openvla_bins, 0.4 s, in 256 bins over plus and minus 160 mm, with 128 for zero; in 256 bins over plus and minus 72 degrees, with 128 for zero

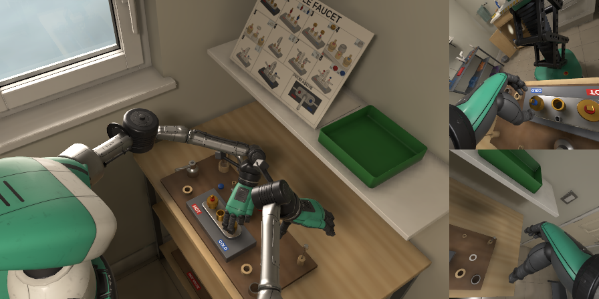R 185 192 1073, -2 69 73, 95 -21 23, 96, tips 15 -12 123, 21 106 124, 4 106 125, -13 107 122, -28 104 102. L 28 214 1336, -2 69 72, 40 -66 64, 44, tips 17 -18 124, 24 -78 125, 6 -75 125, -10 -42 58, -22 -41 52. Base. Camera 1237, 2 -69 -73

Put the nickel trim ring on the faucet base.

128 128 128 128 128 128 255 128 128 128 128 128 128 128 128 128 128 128 128 128 128 128 148 168 89 129 120 120 122 127 128 128 128 130 128 128 128 128 128 127 131 128 129 131 128 128 128
